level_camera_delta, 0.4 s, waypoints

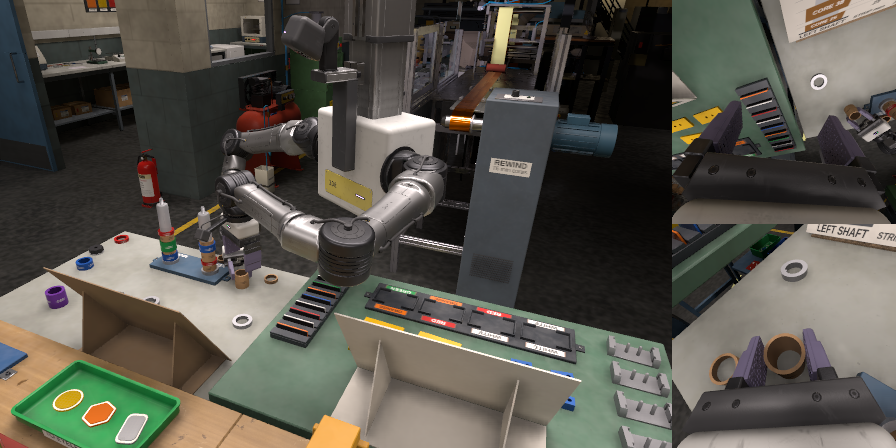R -299 815 1290, 30 44 -85, -94 0 -33, 45. L -216 556 955, 0 100 0, -61 0 79, 94. Base. Camera 865, 1 44 90, 100 -2 0

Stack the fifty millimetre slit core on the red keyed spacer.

R491357565500500500489 B500500500
